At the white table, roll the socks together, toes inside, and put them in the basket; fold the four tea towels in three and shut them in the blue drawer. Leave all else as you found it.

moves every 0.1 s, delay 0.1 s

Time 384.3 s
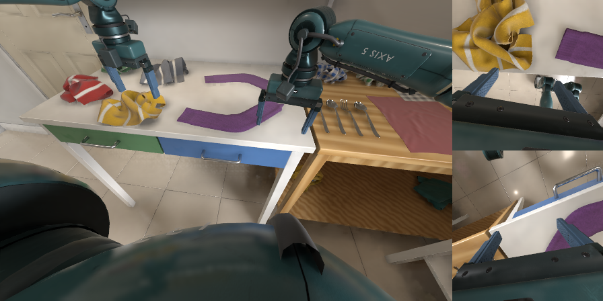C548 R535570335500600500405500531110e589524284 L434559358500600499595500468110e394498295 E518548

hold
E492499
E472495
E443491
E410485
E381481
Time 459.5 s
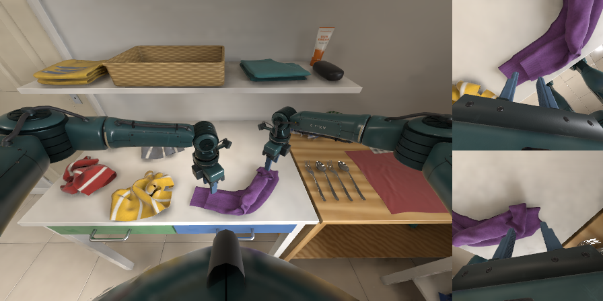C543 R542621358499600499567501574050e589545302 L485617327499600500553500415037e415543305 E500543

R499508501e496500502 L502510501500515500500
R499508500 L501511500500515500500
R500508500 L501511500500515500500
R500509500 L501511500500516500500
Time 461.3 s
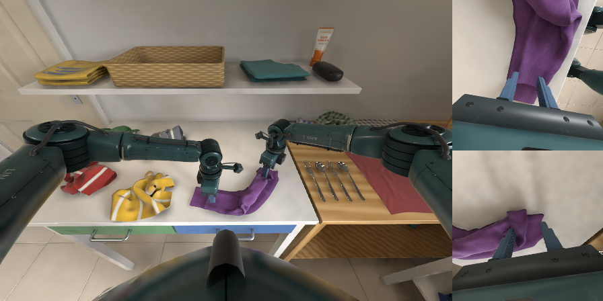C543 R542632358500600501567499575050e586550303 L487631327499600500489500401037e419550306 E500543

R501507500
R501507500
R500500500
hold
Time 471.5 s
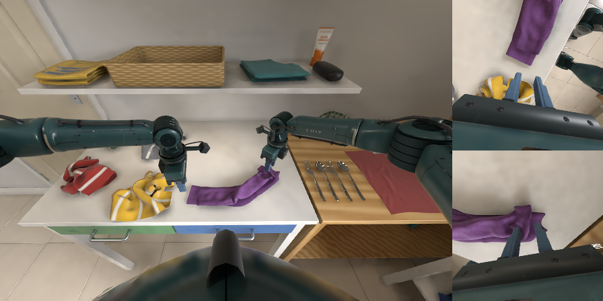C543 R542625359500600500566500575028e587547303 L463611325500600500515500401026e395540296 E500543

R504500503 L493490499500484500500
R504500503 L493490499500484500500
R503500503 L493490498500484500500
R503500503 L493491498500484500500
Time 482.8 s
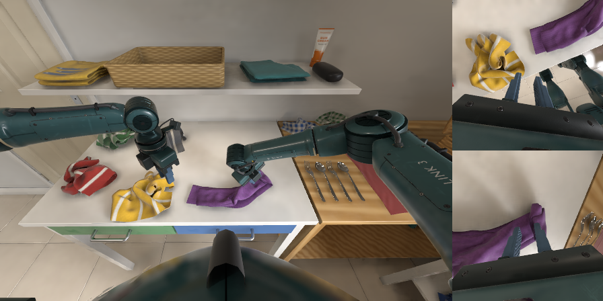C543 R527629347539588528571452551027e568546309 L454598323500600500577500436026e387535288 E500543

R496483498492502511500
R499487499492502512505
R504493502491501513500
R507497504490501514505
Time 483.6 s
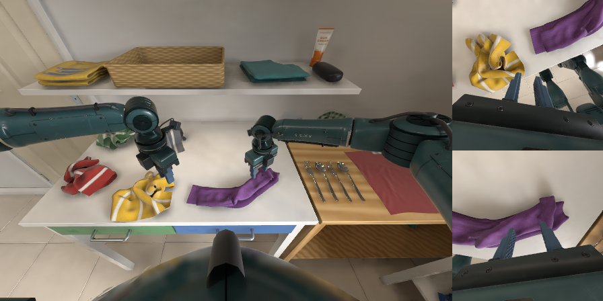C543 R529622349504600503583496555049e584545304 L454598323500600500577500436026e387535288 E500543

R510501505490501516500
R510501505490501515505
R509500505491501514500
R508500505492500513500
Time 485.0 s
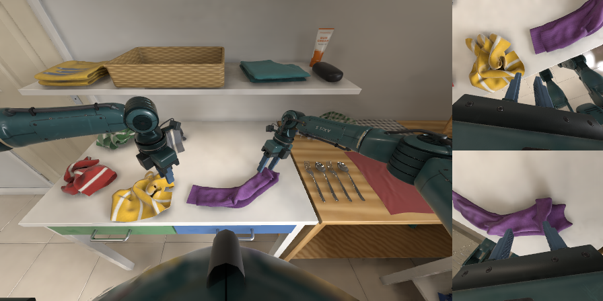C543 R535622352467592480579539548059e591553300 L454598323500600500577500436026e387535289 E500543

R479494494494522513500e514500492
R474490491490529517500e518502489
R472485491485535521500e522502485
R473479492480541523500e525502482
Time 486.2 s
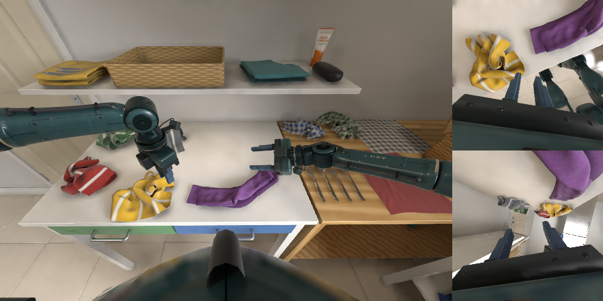C543 R520600348412536532480534408059e615553280 L454598323500600500577500436026e387535288 E500543

R509498500483516510500
R505499500491509506500
R502500500
hold
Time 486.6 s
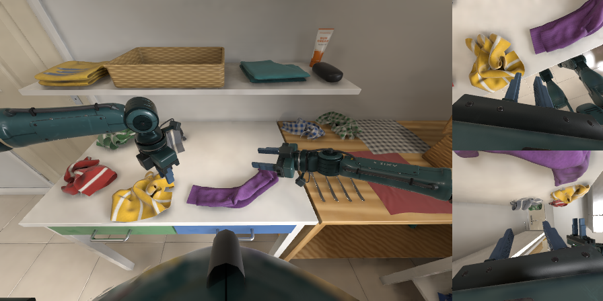C543 R523599348415533542459510409059e619553275 L454599323500600500577500436026e387535289 E500543

hold
R500500500500500500500
R500500500499500500500
R499500500497501502500
R499499500495502504500
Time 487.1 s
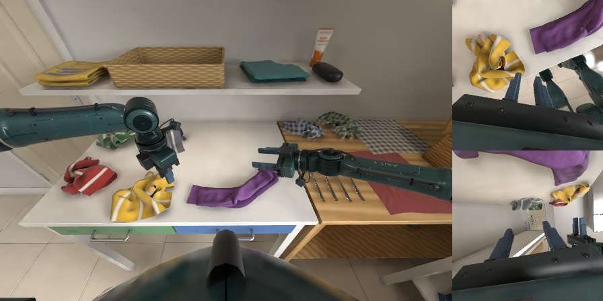C543 R523599348415533542459509409059e619553275 L454599323500600500577500436026e387535289 E500543

R498499499493503505500
R498498499491503507500
R498498499488504509500e500499501
R498497500485506510500
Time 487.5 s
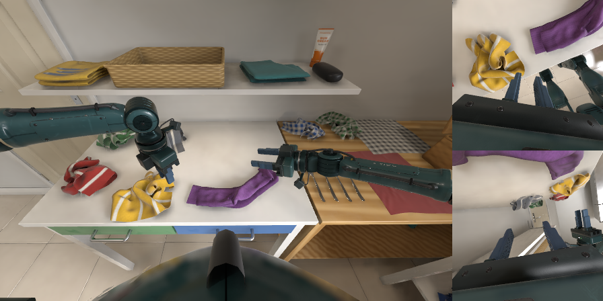C543 R522599348414530542455495411059e619554275 L454599323500600500577500436026e387535289 E500543

R498496500483507512500
R498497500482507514500e499500501
R499497501480508515500
R499496503478509516500
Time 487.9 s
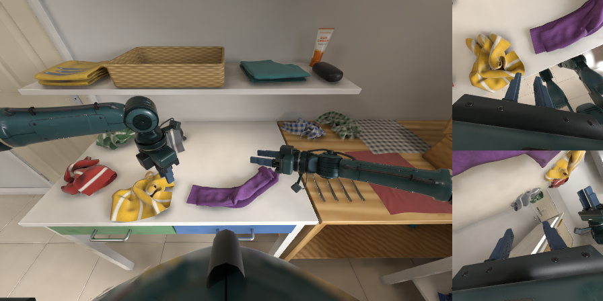C543 R522597348414525543450464421059e618553275 L454598323500600500577500436026e387535289 E500543

R499497503476510517500e499501501
R500497504475511518500
R501497505475511519500e499501501
R503499506473512520500e499499502
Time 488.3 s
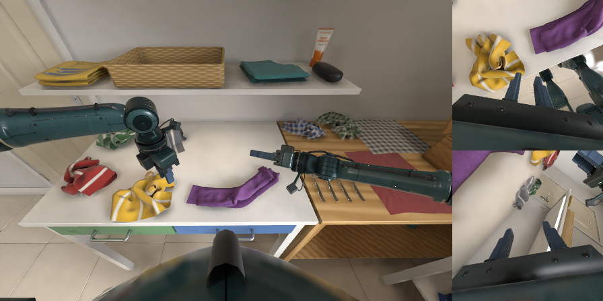C543 R521596349415520548454428448059e618554276 L454599323500600500577500436026e387535289 E500543

R504499508472512521500e499499502
R505501509471513522500e499501501
R507503509471514522500e499501501
R508505509471514522500e499501501
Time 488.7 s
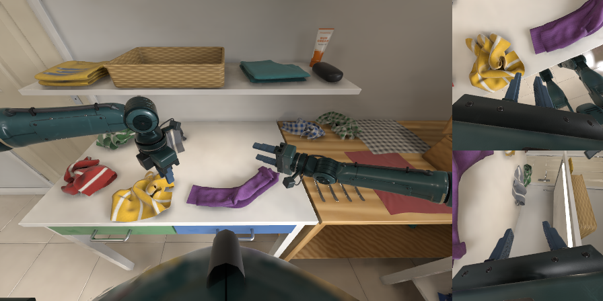C543 R523596353419516556475404491059e618554276 L454598323500600500577500436026e387535289 E500543

R509506509471514522500e499501501
R510509509471515522500e499501501
R510511508471516521500e499501501
R511512507472515521500e499501501
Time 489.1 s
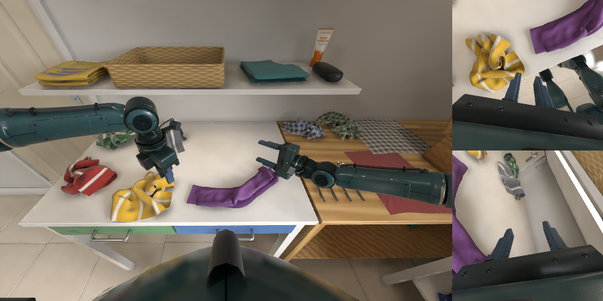C543 R527599356426517565509406534059e617554277 L454598323500600500577500436026e387535289 E500543

R512514506473515520500e500501500
R512515506474516520500e499501501
R511517504475515519500e499501501
R511518503476515518500
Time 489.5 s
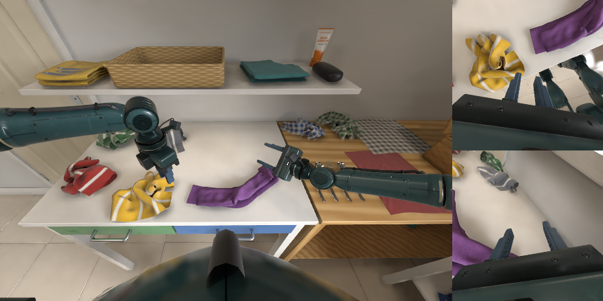C543 R531605359436524573544434561059e617554277 L454598323500600500577500436026e387535288 E500543

R511518501477514516500
R510516500479513515500
R509516499481513514500
R508516498482512512500
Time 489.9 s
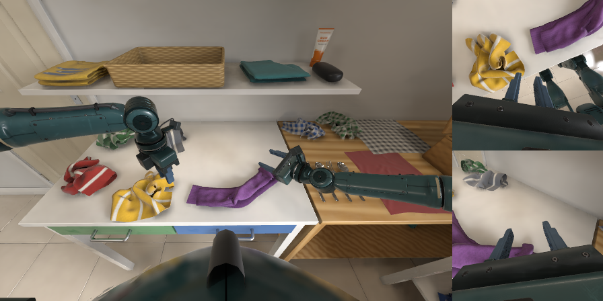C543 R536612359443534575568468566059e617554277 L454598323500600500577500436026e387535289 E500543

R506514497484511511500
R506512497486510510500
R505510497489508508500
R504509498491507506500
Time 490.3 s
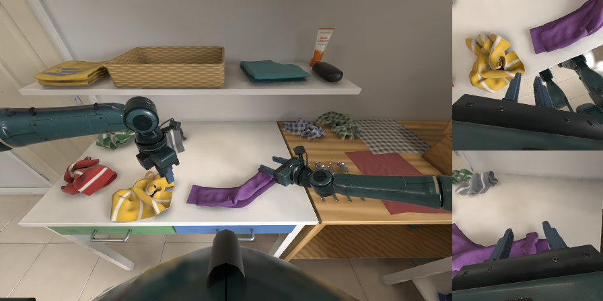C543 R539618358449543575581495558059e617554278 L454598323500600500577500436026e387535289 E500543

R503507498492505505500e500502499
R502505498494504504500
hold
hold
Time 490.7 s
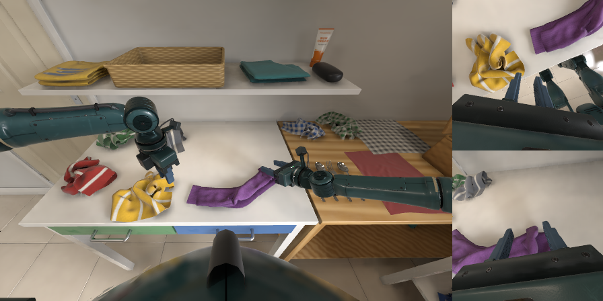C543 R540621357451547574585506552059e617554277 L454599323500600500577500436026e387535289 E500543

R500500500500500500500
hold
R500500500
hold
R500502500
R499504501499500500500
R499507501498500499500
R499510502498500499497e495499507
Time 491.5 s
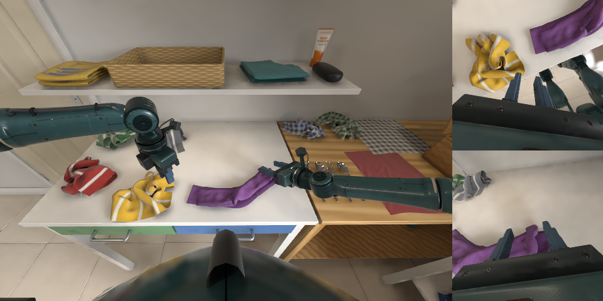C543 R540622357451547573585506552059e616555278 L454599323500600500577500436026e387535289 E500543

R499512502498500499500
R499513502498500498500
R499514501498500498500
R500513502498500498500
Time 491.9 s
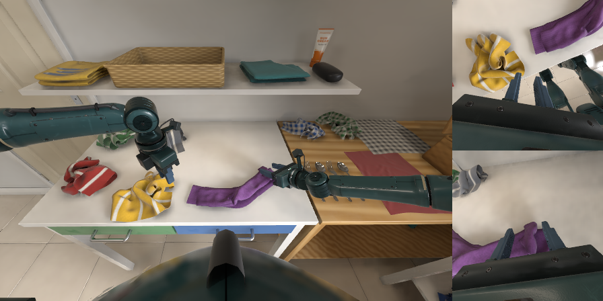C543 R539626358452550572585506552056e614555280 L454599323500600500577500436026e387535289 E500543

R500510501498500499500
R499505501499500500497
R500503500499500500500
hold
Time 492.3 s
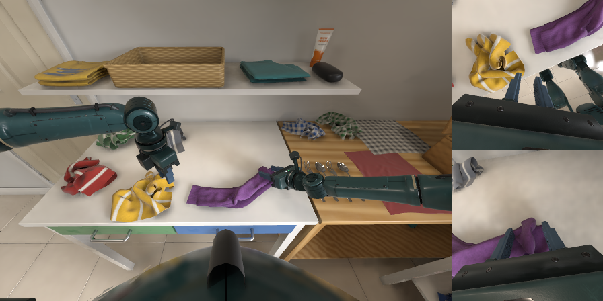C543 R539630359453553571585506552053e612557282 L454599323500600500577500436026e387535289 E500543

hold
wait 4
R500502500
R500504500
R500505500
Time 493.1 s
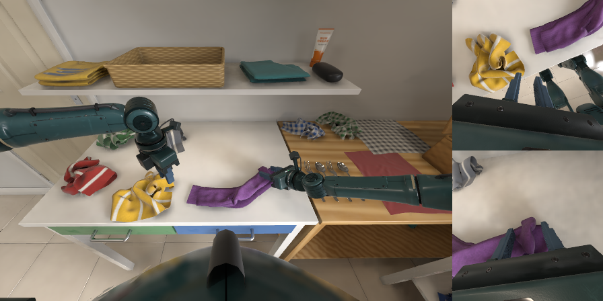C543 R539631359453553571585506552053e612557282 L454599323500600500577500436026e387535289 E500543

R500504500
R500504500
R500505500
R500505500
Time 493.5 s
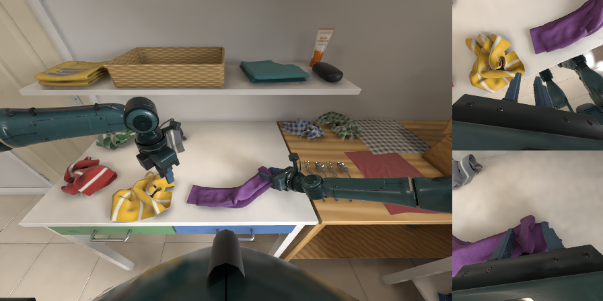C543 R539633359453553571585506552053e612558282 L454599323500600500577500436026e387535289 E500543

R500500500
hold
hold
hold
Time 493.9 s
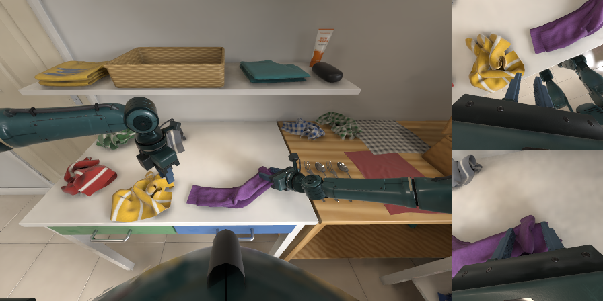C543 R539633359453553571585506552053e612558282 L454599323500600500577500436026e387535288 E500543

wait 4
R500501500
hold
R500502500
R500503500
hold
hold
hold
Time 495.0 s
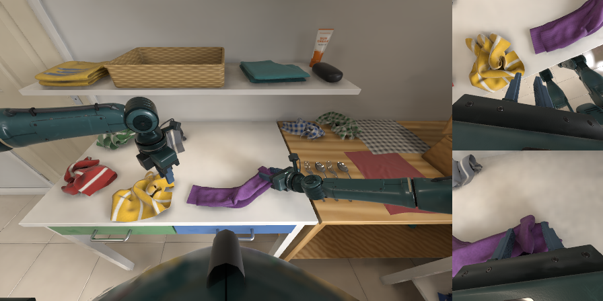C543 R539633359453553571585506552053e612559282 L454599323500600500577500436026e387535289 E500543

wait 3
R500503499499500500495
R499503499
R498503498499501500495
R497503498
R497503498499501500495
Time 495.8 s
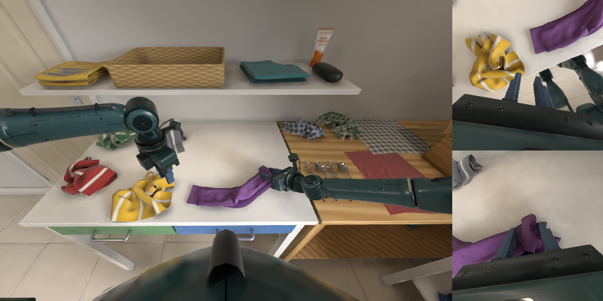C543 R539633359453553571586506551044e612559282 L454599323500600500577500436026e387535289 E500543

R497503498
R498503498498500501495
R497504497498500501500
R498503498499501501492
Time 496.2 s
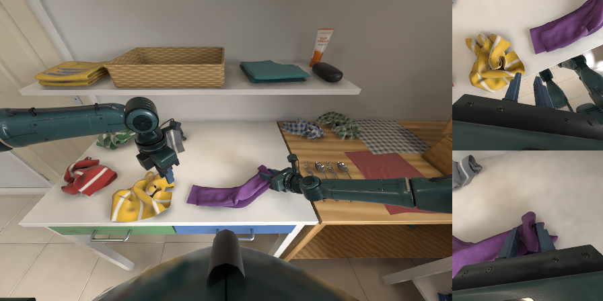C543 R538633358454553571586507551034e611559283 L454599323500600500577500436026e387535289 E500543

R497503497499501501500
R498503498498501501497
R498503498498501501500
R498504498498501501494
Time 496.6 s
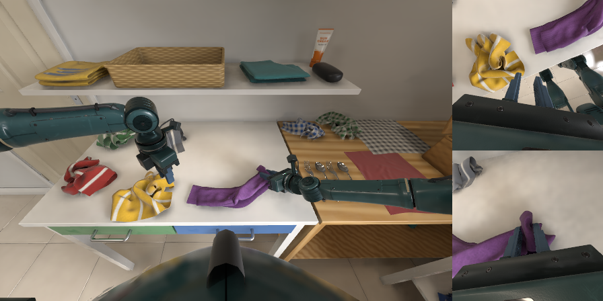C543 R537633358454553571586509549023e611559283 L454599323500600500577500436026e387535289 E500543

R497503498498501502500
R498503498498502502495
R498503497497502503500
R498503498497502503495
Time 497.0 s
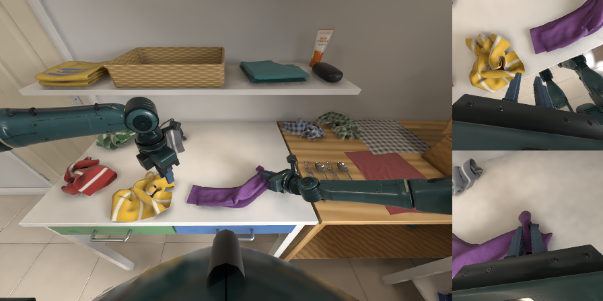C543 R536633357454553571587513548013e611560283 L454599323500600500577500436026e387535289 E500543

R498504498497502503500
R498504498498503502500
R498503498498502502500
R497503498497501502500
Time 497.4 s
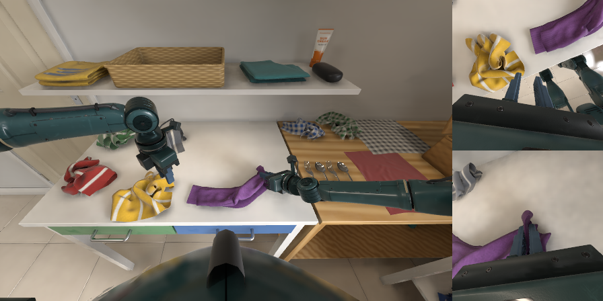C543 R535633357454553571588518544008e611560282 L454599323500600500577500436026e387535289 E500543

R499503498498501501500
hold
hold
hold
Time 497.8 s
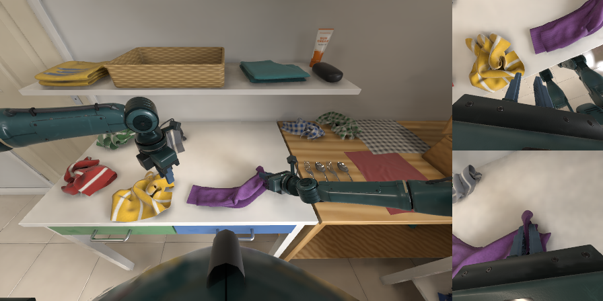C543 R535633356454553571588520542008e611560282 L454599323500600500577500436026e387535289 E500543

hold
R500500500500500500500
R499500499
R499500499499500500500
R498497498e499491505
R498493498e499488506
R498492499e500490504
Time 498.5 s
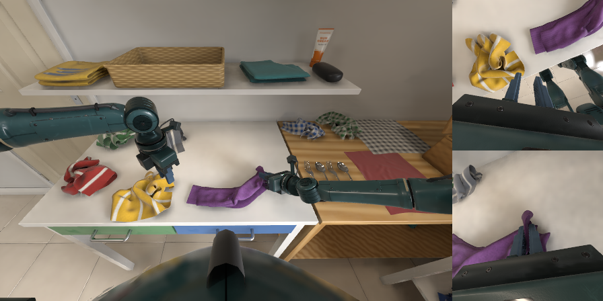C543 R534632355454553571588520542008e611559283 L454599323500600500577500436026e387535289 E500543

R499495500
hold
hold
R500499500
R498497501501498500500
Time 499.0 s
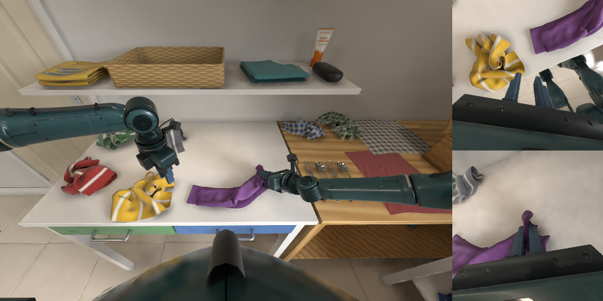C543 R534630355454554571588520542008e611556284 L454598323500600500577500436026e387535288 E500543

R492491502503493499500
R488485502506488497500e499491504
R488483501508486496500e499490504
R492487500508486497500e502493500
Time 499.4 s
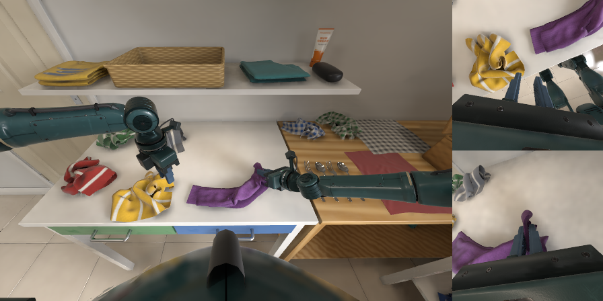C543 R531626356449551569585516551008e611555285 L454598323500600500577500436026e387535288 E500543

R497492499507488498500e505499495
R501495498506490498500e507507490
R503497498506491499500e508511487
R505499498505493499500
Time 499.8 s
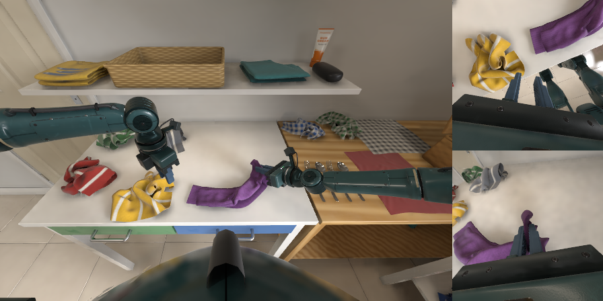C543 R529622355439546564574507566008e612554283 L454599323500600500577500436026e387535288 E500543

R506500499504495499500
R505501499503496500500
R504501500502497500500
R504501500502498500500
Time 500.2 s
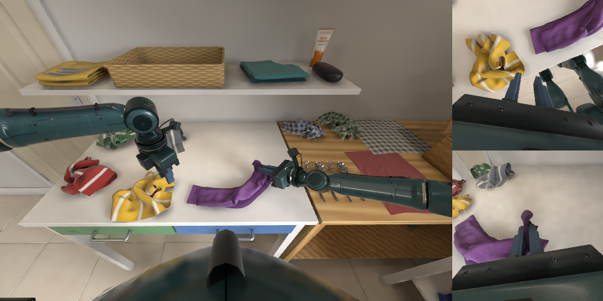C543 R531622355434543561569502573008e615561277 L454599323500600500577500436026e387535288 E500543

R503500500502499500500
R503502499
hold
R500500500
